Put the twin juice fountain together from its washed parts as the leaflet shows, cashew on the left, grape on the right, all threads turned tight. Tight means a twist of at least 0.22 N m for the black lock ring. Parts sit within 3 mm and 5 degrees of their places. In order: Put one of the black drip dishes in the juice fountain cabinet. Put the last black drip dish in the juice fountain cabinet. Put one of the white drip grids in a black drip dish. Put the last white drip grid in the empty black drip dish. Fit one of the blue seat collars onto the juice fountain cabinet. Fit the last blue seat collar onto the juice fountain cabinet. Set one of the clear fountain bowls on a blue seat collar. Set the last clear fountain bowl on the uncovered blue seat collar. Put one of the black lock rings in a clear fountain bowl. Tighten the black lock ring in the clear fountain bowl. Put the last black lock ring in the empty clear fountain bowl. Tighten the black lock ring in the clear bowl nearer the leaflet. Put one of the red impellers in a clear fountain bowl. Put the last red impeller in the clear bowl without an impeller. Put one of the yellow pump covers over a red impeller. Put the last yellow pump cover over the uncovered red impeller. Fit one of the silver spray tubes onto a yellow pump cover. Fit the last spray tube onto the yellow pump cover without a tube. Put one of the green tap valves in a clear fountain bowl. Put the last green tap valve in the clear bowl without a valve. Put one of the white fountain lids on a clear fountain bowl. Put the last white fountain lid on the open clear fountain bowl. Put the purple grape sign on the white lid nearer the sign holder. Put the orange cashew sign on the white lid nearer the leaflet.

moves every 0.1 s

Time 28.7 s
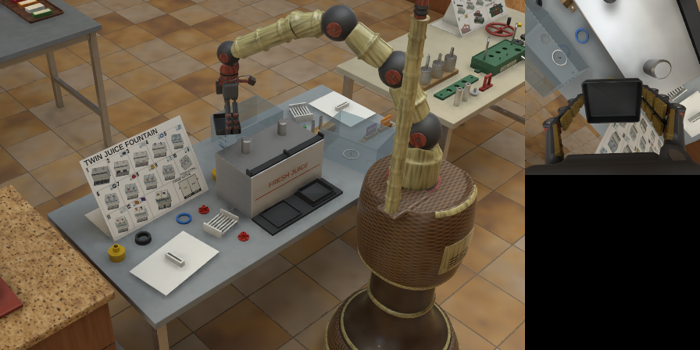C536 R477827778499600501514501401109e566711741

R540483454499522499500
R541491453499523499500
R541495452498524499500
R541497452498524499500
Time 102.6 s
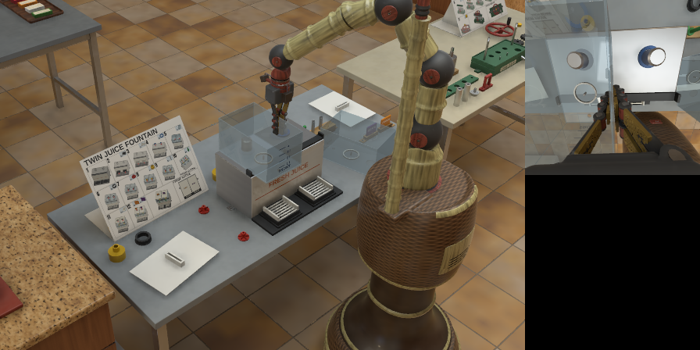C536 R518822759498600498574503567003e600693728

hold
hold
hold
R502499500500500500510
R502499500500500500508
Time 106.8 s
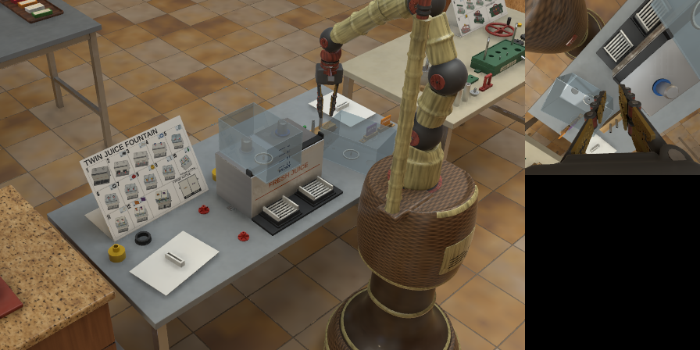C536 R563819785500600498400500505026e622688726

R519509510500542500500
R519509510501542499500
R518509510501543499500
R518509509500543500500
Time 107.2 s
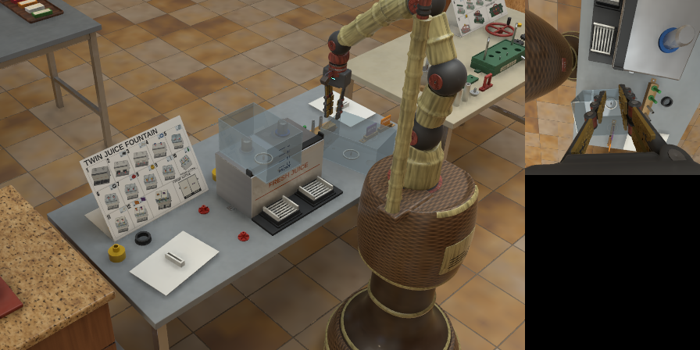C536 R570824790499600499423500564026e623689728

R518509509500543500500
R518509510500543499500
R518509510501543499500
R518510510501542500500
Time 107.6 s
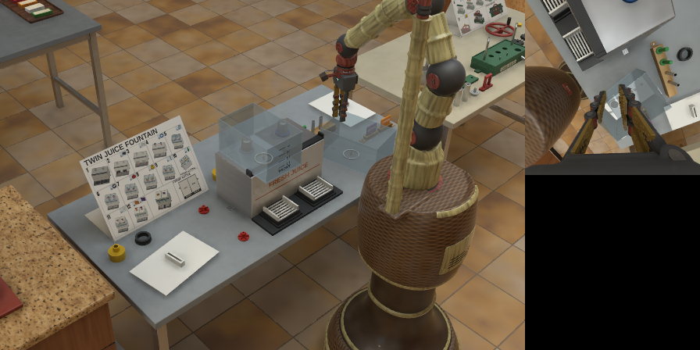C536 R577828794499600499477501597026e623690730

R519510509501542500500
R518513509500542500500
R517517509500540499500
R513524508501532499500
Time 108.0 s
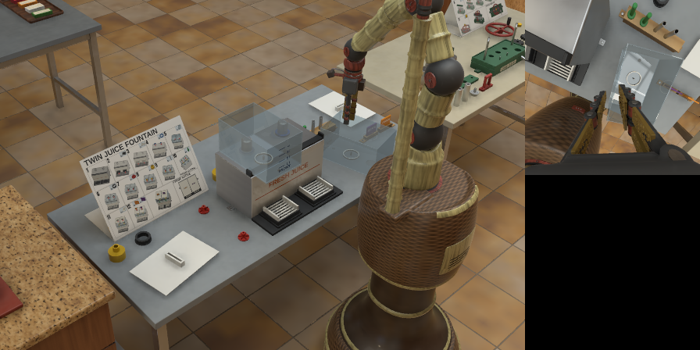C536 R585835798499600499538501593026e622691734

R509529505501522500500
R506527501501511500500
R503519500
R501509499
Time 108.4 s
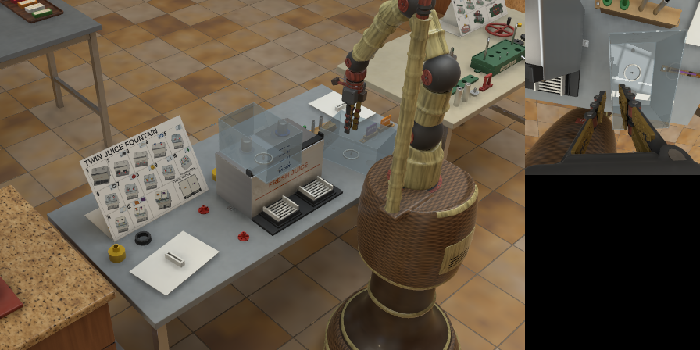C536 R587846800499600500556500583026e619695742

hold
R501499499500500500500
hold
hold
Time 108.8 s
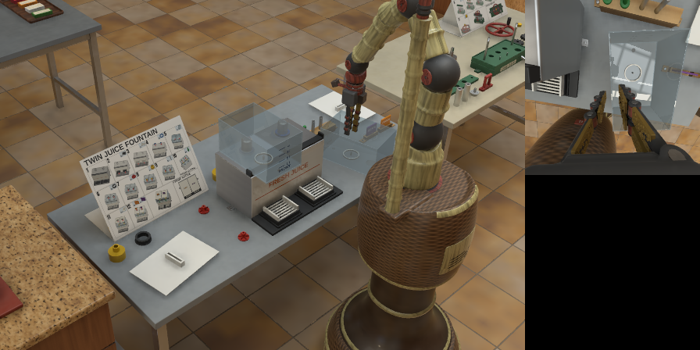C536 R587847799500600500556500583026e618695742

hold
hold
hold
R501507498
R500518497
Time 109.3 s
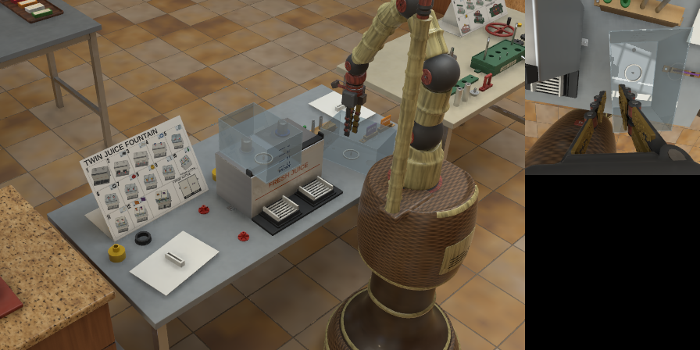C536 R587849799500600500556500583026e618696743

R500529498
R500534499
R501535499
R501533499
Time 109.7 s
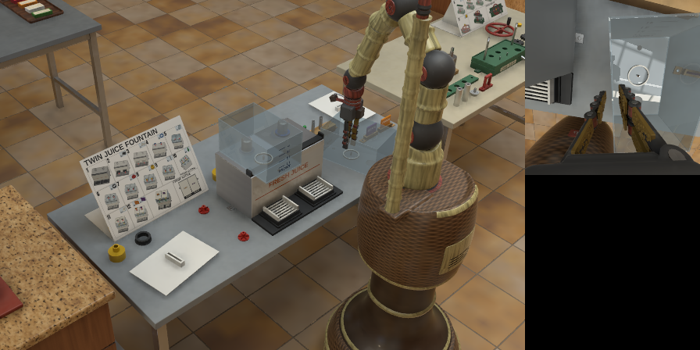C536 R587864799500600500556500583026e612702753

R502525499
R501516499
R501507499
hold
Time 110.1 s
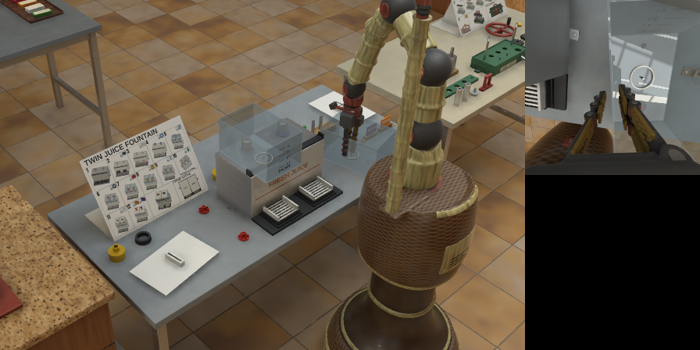C536 R587871799500600500556500583026e609707759

hold
R501499500500501500474
hold
R500499499500500500500
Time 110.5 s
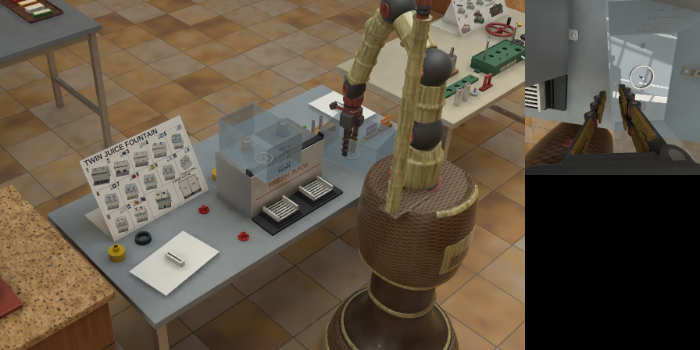C536 R587871799500600500557500582026e609707759

R500498499
hold
hold
hold
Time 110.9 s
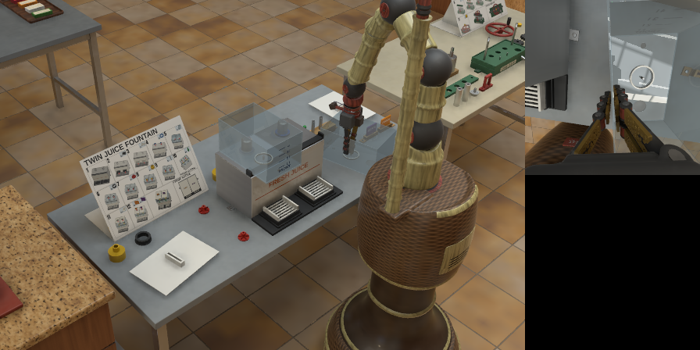C536 R587871799500600500557500582003e609707759

hold
hold
hold
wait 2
R501489500
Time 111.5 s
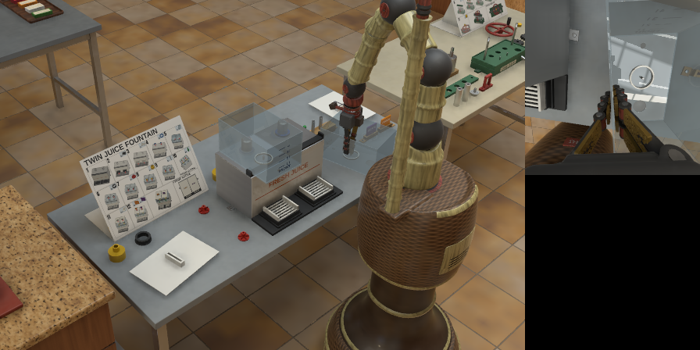C536 R587871799500600500557500582002e609707759

R501477500
R500463499500498500500
R499452499502496499500
R497449500502492499500
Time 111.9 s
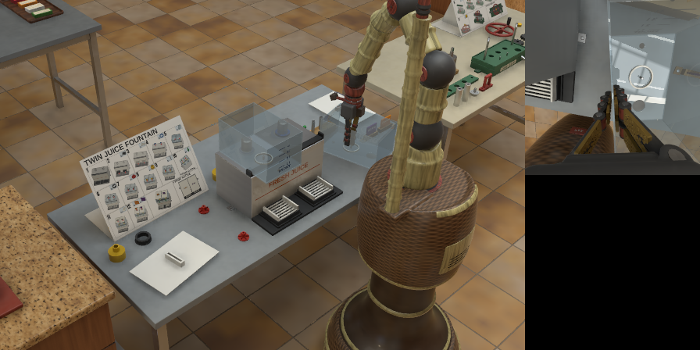C536 R587858798499600499554501584003e614700750

R496452499502488500500
R494455499501486500500
R493456499502485499500
R493458499502484499500
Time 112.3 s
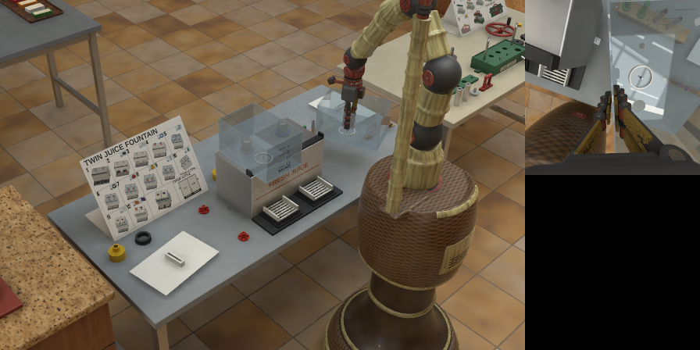C536 R584840798499600499537501593003e620693737

R493459498502483500500
R493461498501482500500
R492463499502481500500
R491466499502479500500
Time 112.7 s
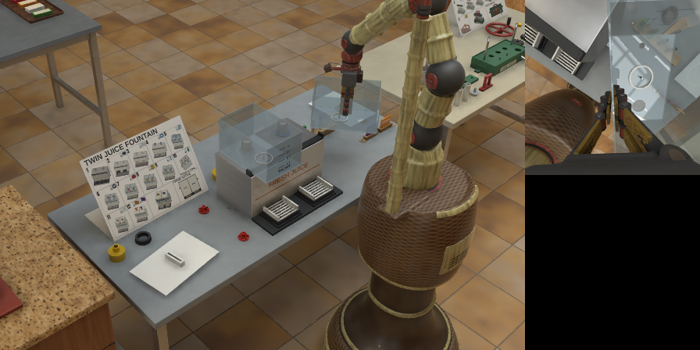C536 R581824797499600499510501599003e625689728

R491467498502479500500
R491469498502479500500
R491471497502478500500
R491473497502477501500
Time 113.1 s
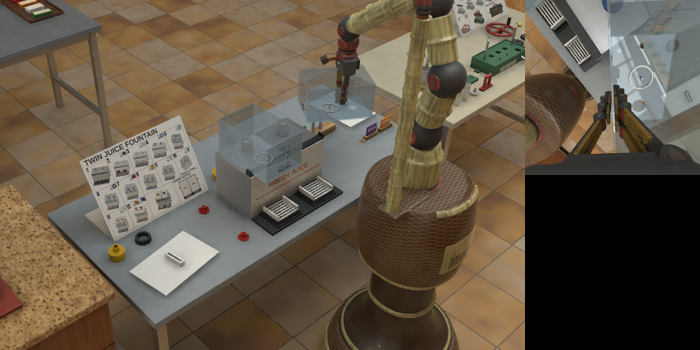C536 R576812796499600499477501597003e627687723

R490474498502477501500
R490475498502477501500
R491476497502477501500
R491477497502477501500
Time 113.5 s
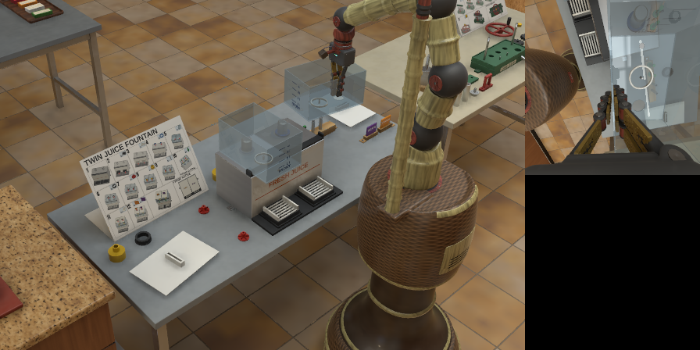C536 R572803794499600499444500583003e629686721

R490475498502477501500
R491476497502476501500
R491477497502476501500
R491477497502477502500
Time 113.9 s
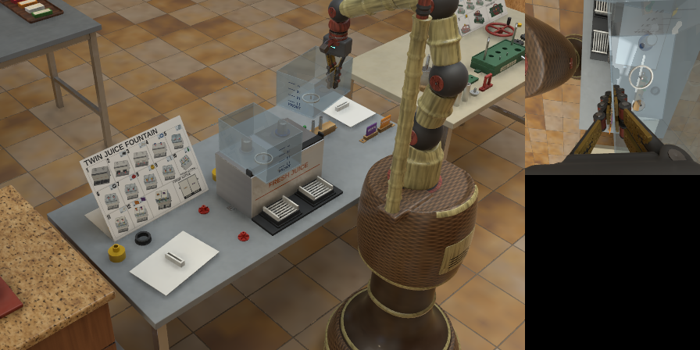C536 R567794793500600499417500556003e630685719

R490477497501477502500
R490478497501477501500
R490479498501476501500
R490482497501476502500
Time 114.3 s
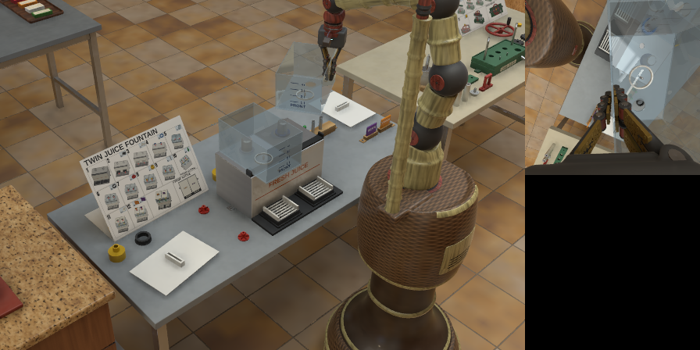C536 R562786792500600499403500523003e630684719

R491482497500476502500
R491483497500476502500
R490484497500475502500
R490486496501475502500
